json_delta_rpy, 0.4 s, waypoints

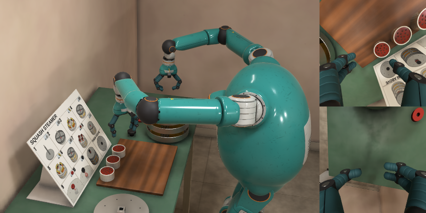R 485 -276 103, 1 1 -100, 89 45 1, 45, tips 0 -32 130, 12 31 131, -12 31 131. L 514 188 124, 1 0 -100, 51 86 1, 77, tips 0 48 146, 12 -47 147, -12 -47 147. Base. Camera -160 1551 1097, 31 -82 -49, -93 -36 2

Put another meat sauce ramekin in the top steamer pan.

{"right": {"position": {"x": 0.1, "y": -0.2, "z": -0.1}, "thumb": {"thumb_x": 0.0, "thumb_y": 0.0, "thumb_z": -0.1}, "index": {"index_x": 0.0, "index_y": -0.5, "index_z": 0.5}, "middle": {"middle_x": 0.0, "middle_y": 0.2, "middle_z": 0.6}}, "left": {"position": {"x": 9.0, "y": 31.6, "z": -39.7}, "rotation": {"roll": 0.3, "pitch": -0.1, "yaw": 0.1}, "grip": 0.62, "thumb": {"thumb_x": 0.0, "thumb_y": 0.2, "thumb_z": 0.0}, "index": {"index_x": 0.0, "index_y": -0.7, "index_z": -0.1}, "middle": {"middle_x": 0.0, "middle_y": -0.4, "middle_z": 0.0}}, "base": {"forward": 0.0, "left": -0.2, "turn_left": 0.0}}
